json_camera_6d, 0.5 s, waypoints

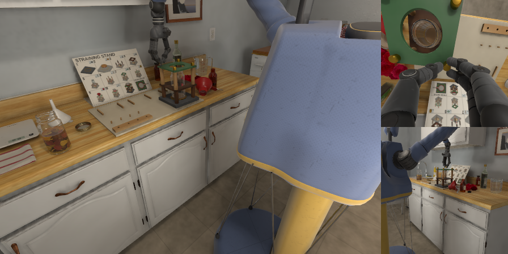R -166 -383 1134, 0 87 50, -70 36 -62, 6, tips 0 -14 176, 15 14 177, -15 16 177. Base. Camera 1426, -2 -85 -52
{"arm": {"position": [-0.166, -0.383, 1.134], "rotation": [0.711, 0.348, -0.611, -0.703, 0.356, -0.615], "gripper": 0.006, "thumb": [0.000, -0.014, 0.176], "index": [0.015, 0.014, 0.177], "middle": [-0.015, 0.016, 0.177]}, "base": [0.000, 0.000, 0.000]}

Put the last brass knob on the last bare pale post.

{"arm": {"position": [-0.166, -0.372, 1.141], "rotation": [0.711, 0.346, -0.613, -0.704, 0.355, -0.616], "gripper": 0.000, "thumb": [0.000, -0.003, 0.172], "index": [0.015, 0.007, 0.175], "middle": [-0.015, 0.005, 0.173]}, "base": [0.000, 0.000, 0.000]}
